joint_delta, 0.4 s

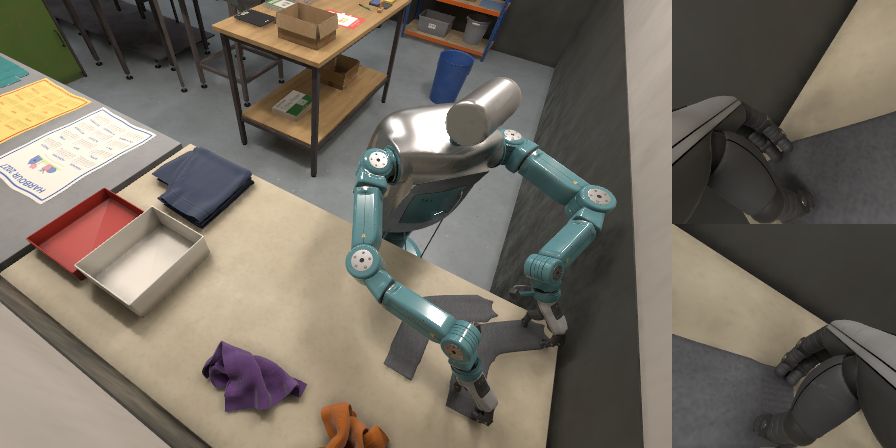R joints 88 27 -61 64 57 -63 14, 739 -188 820, 2 0 -100, 95 31 2, 45, tips 15 17 124, 21 76 125, 4 77 125. L joints 107 21 -98 90 52 -81 92, 647 95 820, 3 1 -100, -95 -30 -3, 45, tips 15 -17 124, 21 -77 125, 4 -77 125. Torso joints 154. Base. Camera 752 -605 1684, -57 24 -79, 30 95 7

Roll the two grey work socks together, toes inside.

R495499499497497506499500t500500500i500500500m500500500 L493499497497493504503501t500500500i500500500m500500500
